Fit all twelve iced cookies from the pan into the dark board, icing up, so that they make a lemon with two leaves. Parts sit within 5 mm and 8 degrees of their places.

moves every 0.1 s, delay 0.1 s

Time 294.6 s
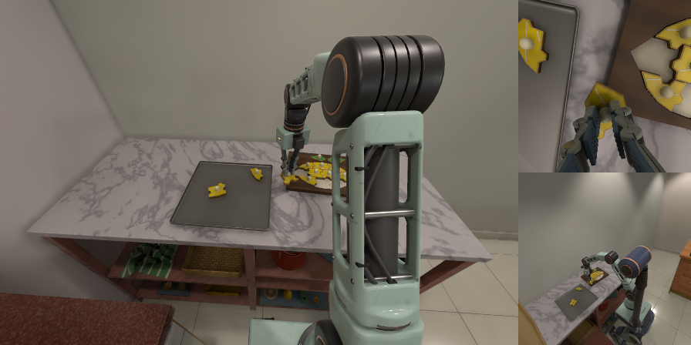C542 R533622388500600499587500550016e538520307

R523501524500461500500
R522502523500462500500
R521504522501464500500
R517507519501470500500
R512509514500478499500
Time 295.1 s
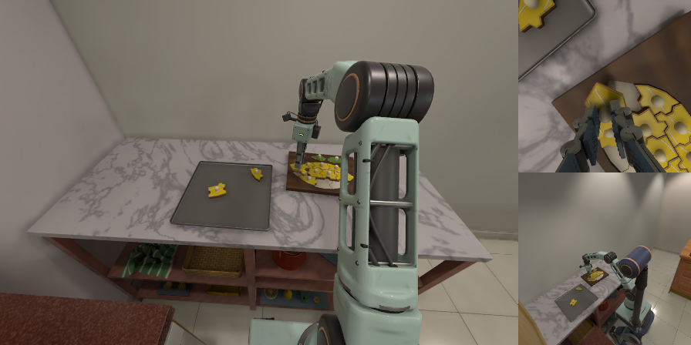C542 R544623400500600500534500594016e547529317

R507509508500487499500
R503509504501493500500
R501508501
R500507500
R500506500
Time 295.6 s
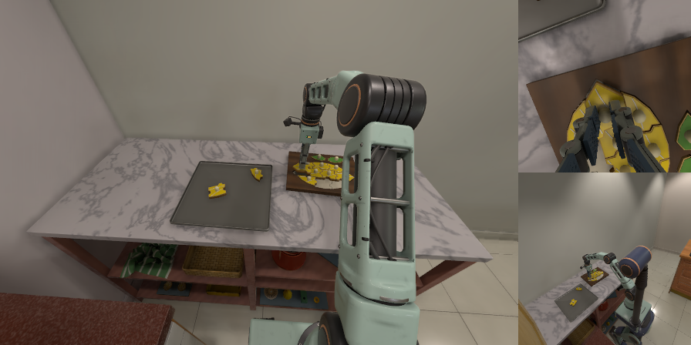C542 R547628404500600500517500599016e549532319

R500504500
R500502500
hold
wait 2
R500500499
R500501498
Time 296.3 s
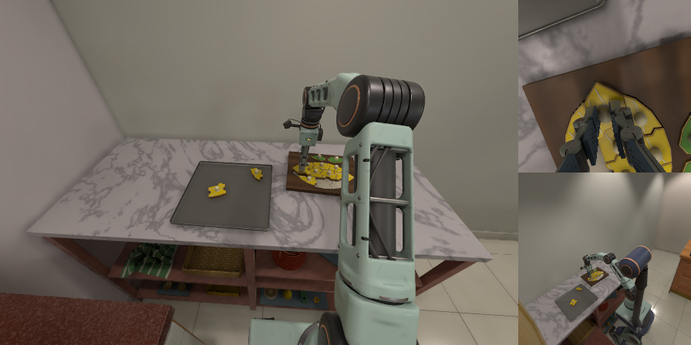C542 R547629404500600500517500599016e549532319

R500502498
R500503499
R500504500
R501504500
R500504500
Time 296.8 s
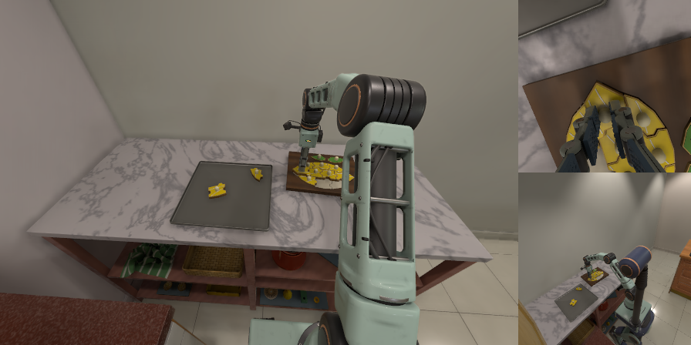C542 R547631403500600500517500599016e549532319

R500504499
R500504499
R500504500
R500503500
R500502500
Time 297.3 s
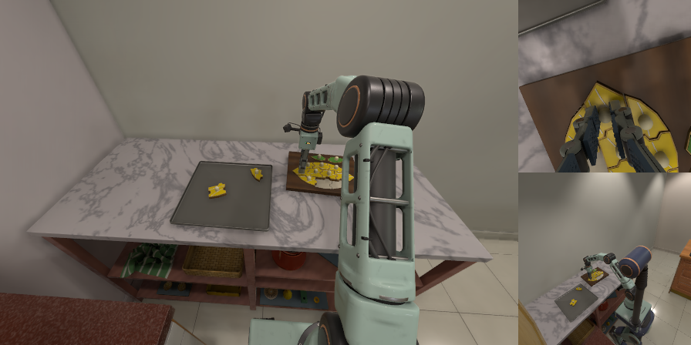C542 R547633403500600500517500599016e549533320

hold
hold
R500501500500500500511
hold
hold
hold
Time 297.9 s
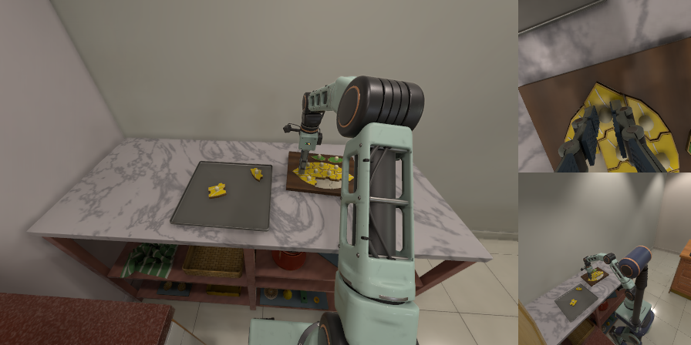C542 R547634403500600500517500599027e549533320

R500499501
R500497501
R500493500
R499487499
R495481500500503500500
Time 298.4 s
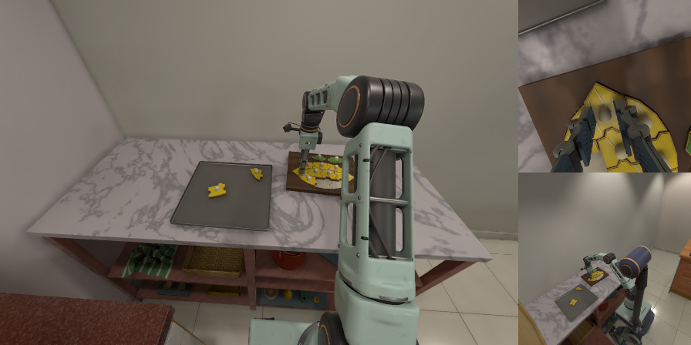C542 R547631403500600500517500599027e549532319

R489478501500507500500
R478479502500515500505
R464484502500524500500
R451491503500531500500
R442496504500537500500
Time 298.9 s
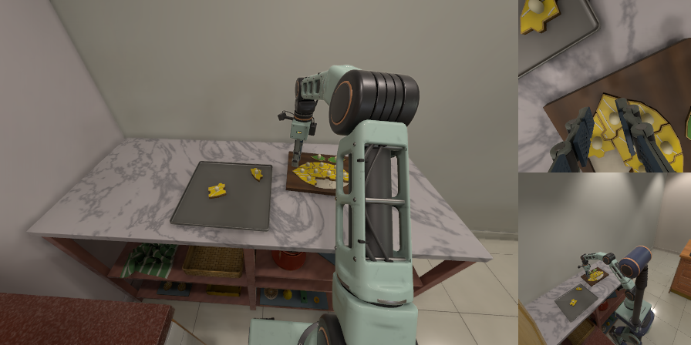C542 R535621404500600501544499590032e540530318

R439502504500540500500
R441506504500539501500
R447510503501535501500
R458512503501528500500
R472510502500519500500
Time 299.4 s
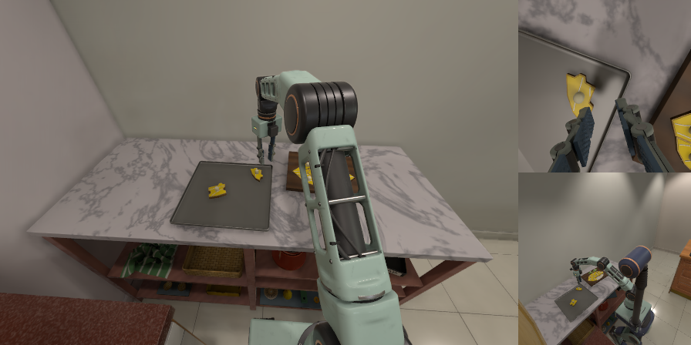C542 R504624405500600500591500542032e523536321

R486507501500510501500
R494503501501504501500
hold
hold
hold
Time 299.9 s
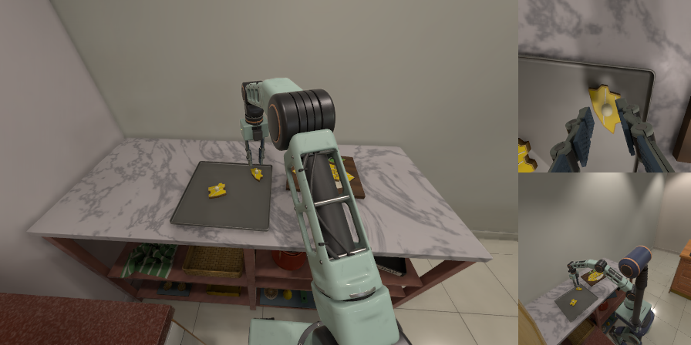C542 R498626406500600500596500529032e520538322

R501507496
R502515493
R501519495e496501500
R500519499
R500514500
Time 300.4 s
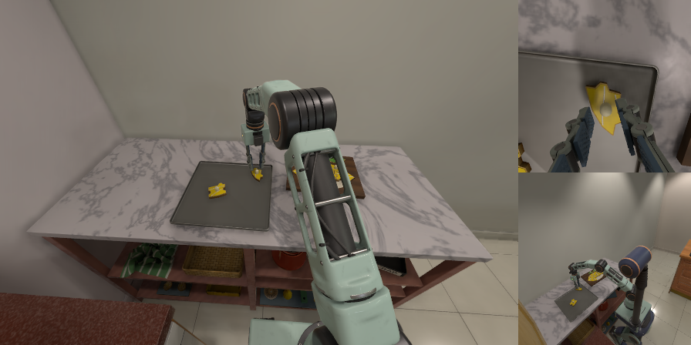C542 R499632404500600500596500529032e520537322

R500507500
hold
R500501500
R500500500500500500482
hold
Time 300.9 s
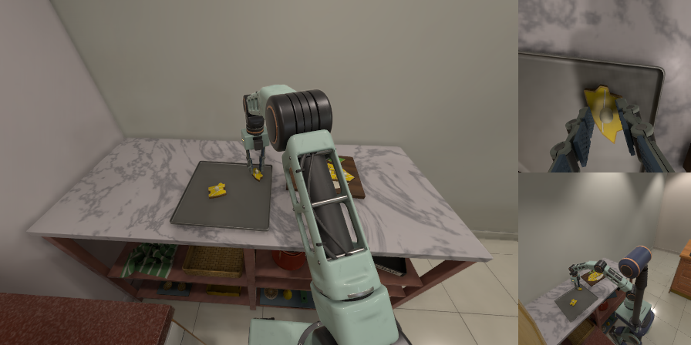C542 R499636404500600500596500529032e519538322

hold
R500500500
hold
hold
R500499500
R500496500
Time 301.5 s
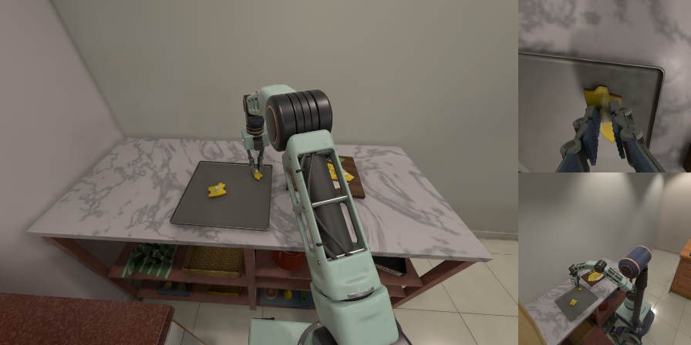C542 R499635404500600500596500529016e519538322

R500490500
R501484499
R505479499500498500500
R511476498499494500500
R523478495499488500500
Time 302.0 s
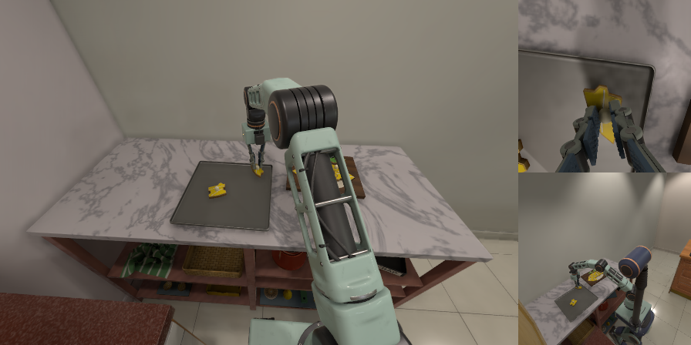C542 R501626403500600500594500533016e521535320

R537483492500481500500
R550490489500475500500
R557496487499471500500
R561499486499469500500
R562500485499467499500
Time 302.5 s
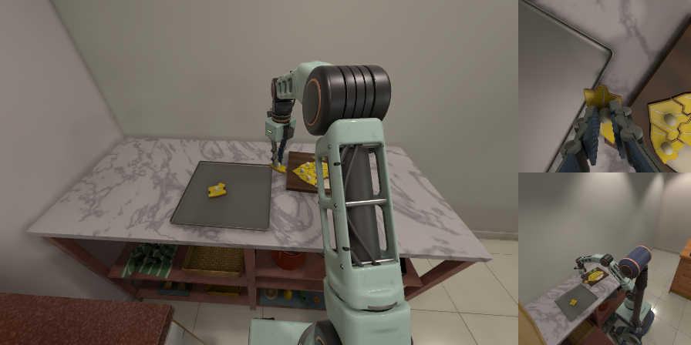C542 R528622397500600500569500572016e537526313

R562500486499467499500
R562500486499467499500
R563500486499467500500
R562500486499467500500
R558502487499470500500
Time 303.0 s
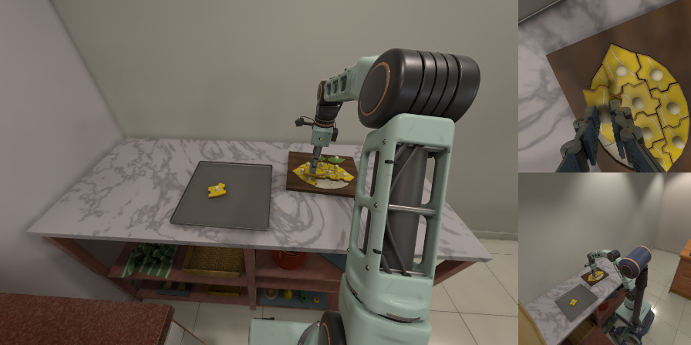C542 R562622390500600500514500599016e554522308

R553504487500472499500
R541507490500478499500
R528508494500485500500
R515510498500491500500
R507510499
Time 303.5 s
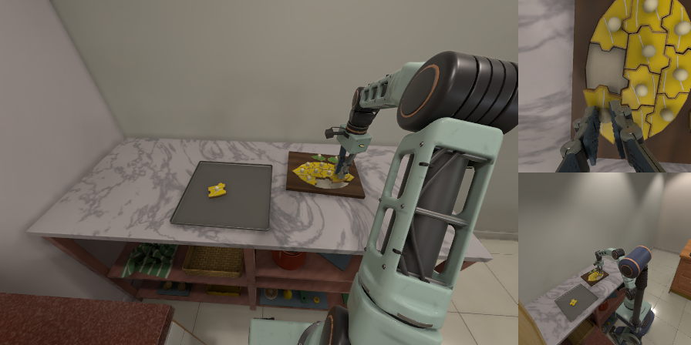C542 R581625386499600500479500598016e564523306

R501509499500499499500
R500507499
R500505500
R500503500
R500502500
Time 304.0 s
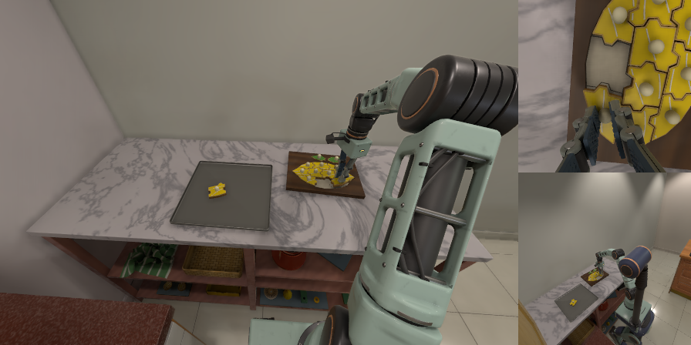C542 R582629386500600500478500597016e564524307

hold
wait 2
R500500501
R501501502
R501503502
R501504501
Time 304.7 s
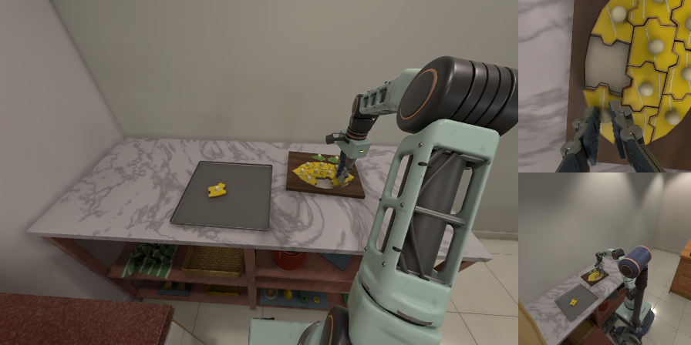C542 R582629386500600500478500597016e564525307

R500504500
R500504499
R500504500
R500504500
R500504500
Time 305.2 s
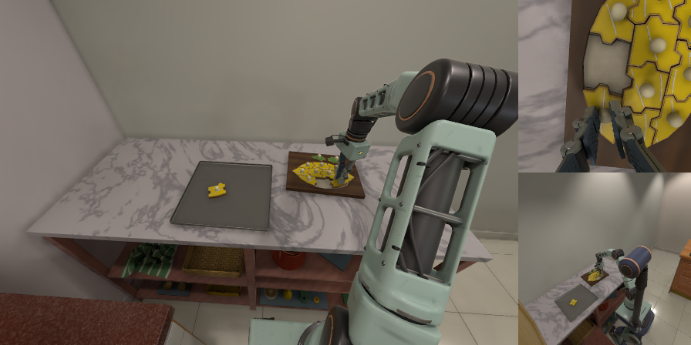C542 R582632387500600500478500598016e565526308

R500504500
R500503500
hold
hold
R500501500500500500511
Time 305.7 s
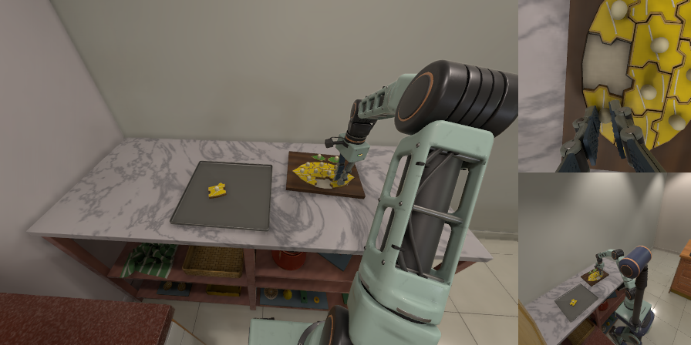C542 R582633386500600500478500598016e565526308

hold
hold
hold
R500498500
R500497500
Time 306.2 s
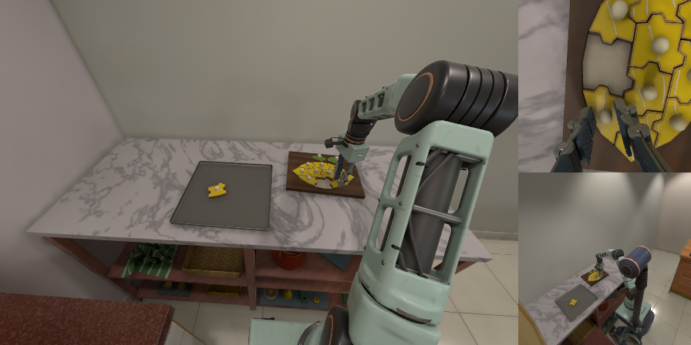C542 R582634386500600500478500598027e565526308

R500493500
R500487500
R496482500
R490478500
R479479499500501500505
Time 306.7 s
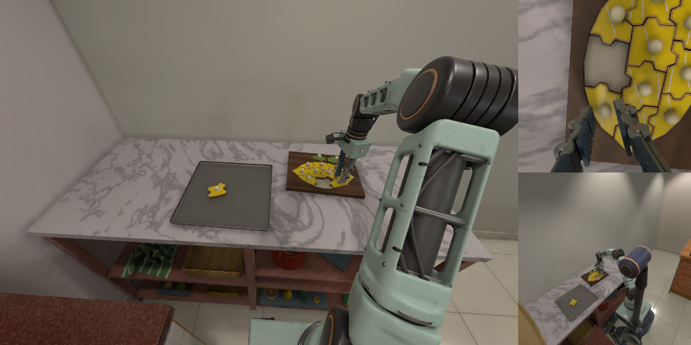C542 R581627386500600500478500597027e563523306

R465484498500503500500
R453491497500504500500
R445496497500504500500
R441499497500504500500
R439500497499504500500
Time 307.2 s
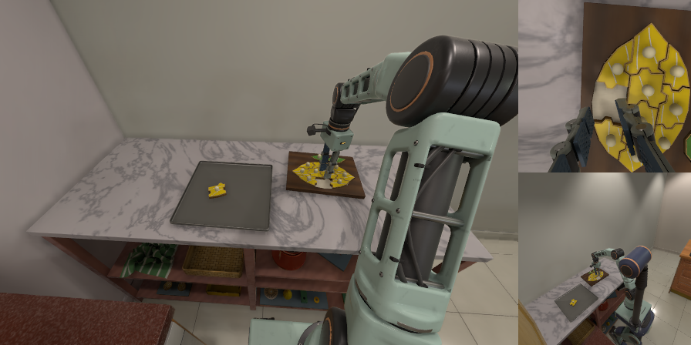C542 R562621385500600501483499599032e555519303

R439500496499504501500
R440500497500504501500
R440499497501505501500
R439500497500505501500
R439500496500504500500
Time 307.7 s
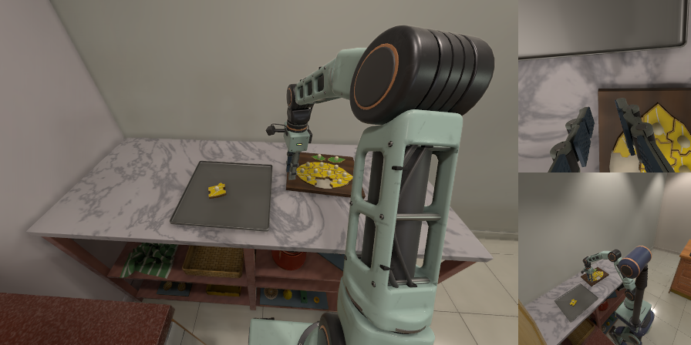C542 R529621383500600500491500600032e543517302

R439500497500504500500
R439500497500504501500
R440501497500504501500
R441501497500504501500
R439500496500505501500e470510506
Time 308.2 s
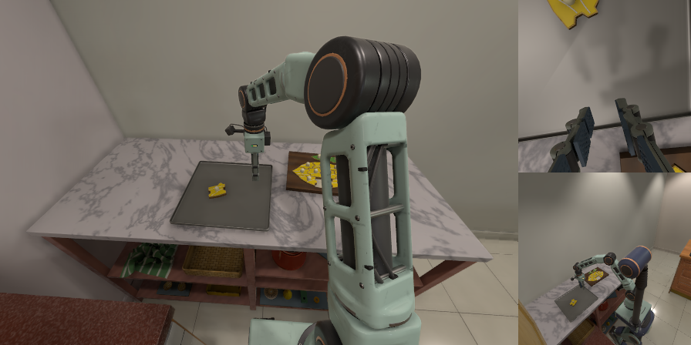C542 R492621380500600500500500600032e527521307

R441502496500505500500e469512507
R442506497501504500500e470515508
R450510498501503501500
R461512498500502501500
R474511498500502501500
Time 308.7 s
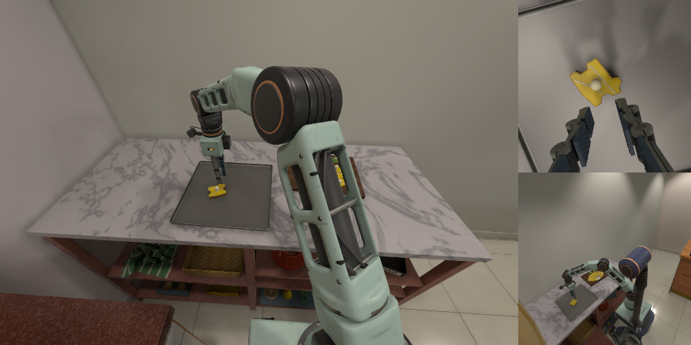C542 R463624378501600500507500600032e512529311

R486507499
R495503500
hold
R500500500
hold
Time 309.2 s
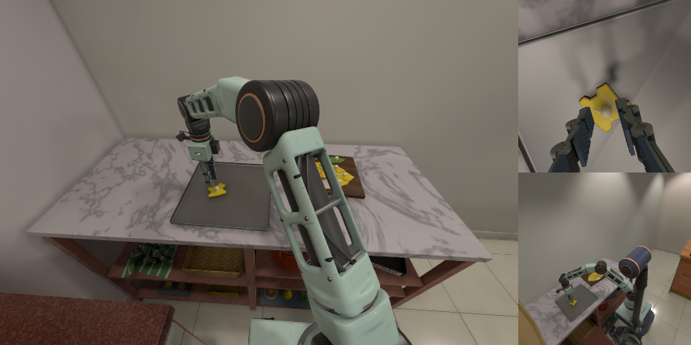C542 R457626377500600500509500600032e510531312

hold
R504507499
R507515498
R506519498
R503518499
R501513500
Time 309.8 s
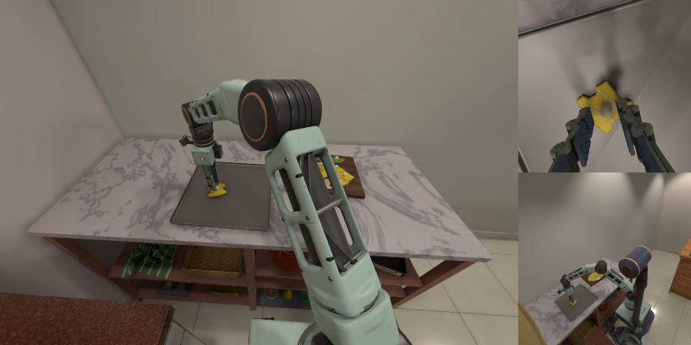C542 R459633377500600500509500600032e511531313

R500508500
hold
hold
R500499500500500500482
hold
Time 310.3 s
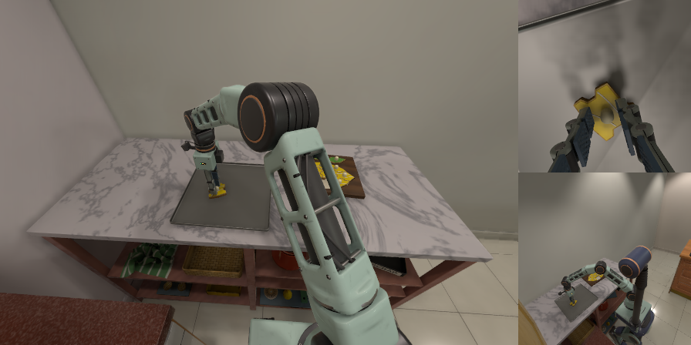C542 R460636377500600500509500600032e510532313

hold
hold
hold
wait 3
R500499500
R500496500
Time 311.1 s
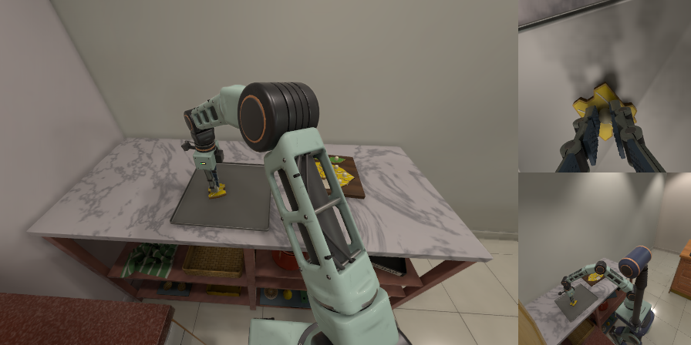C542 R460635377500600500509500600016e510532313

R500490500
R501484500
R505479500500501500500
R511476501500502500500
R523478502500503500500
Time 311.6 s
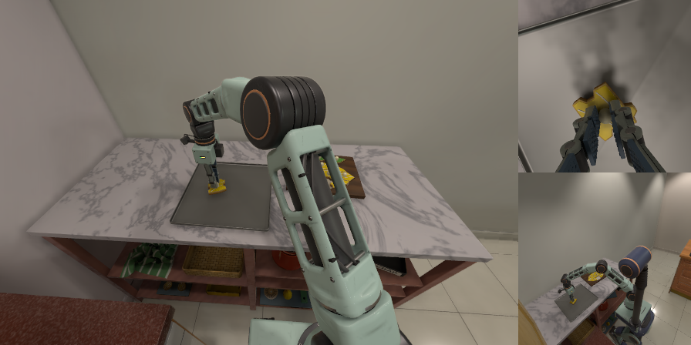C542 R462626377500600500510500599016e513528310

R535484504500504500500
R548491505500506500500
R555496505500507500500
R559498506499508500500
R561499506499508499500
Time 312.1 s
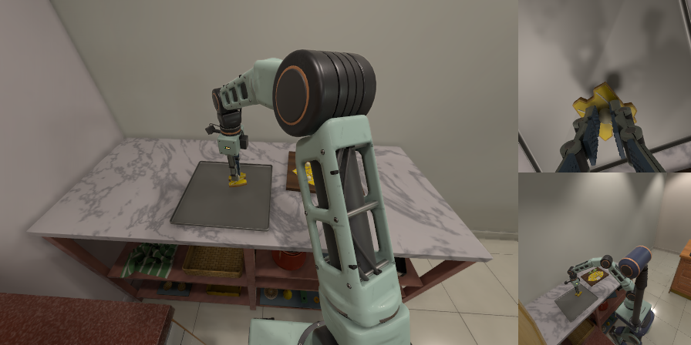C542 R488621380499600500522500598016e525521306

R560500506500508499500
R560500505500508499500
R561500505500508500500
R560500506500508500500
R561500506500508499500
